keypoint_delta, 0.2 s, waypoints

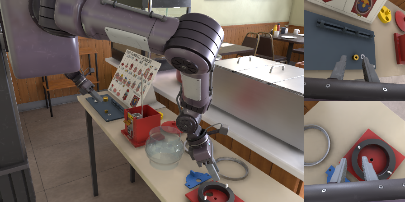R 213 541 683, 46 88 -9, -19 0 -98, 32. L -273 545 1290, 68 73 -8, 39 -45 -80, 34. Base. Camera 618, 1 39 92, 100 -1 0

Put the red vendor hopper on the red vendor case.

R500500500500499501500500501 L492501541480512478504498492 B500500500
